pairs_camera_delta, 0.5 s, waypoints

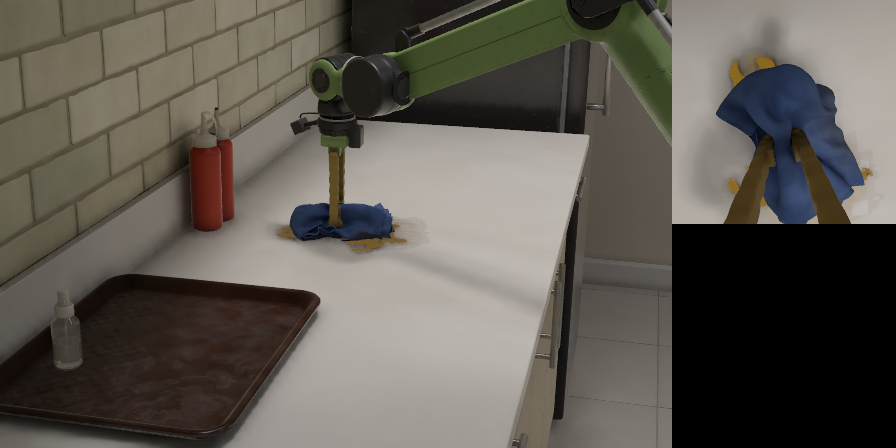R 2 -13 2019, 0 94 33, 23 -32 92, 14. Camera 655, 0 -95 -32

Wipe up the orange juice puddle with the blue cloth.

position x=-10 y=+20 z=-46 rotation rx=-0.5 ry=+0.1 rz=+0.0 grip=-7
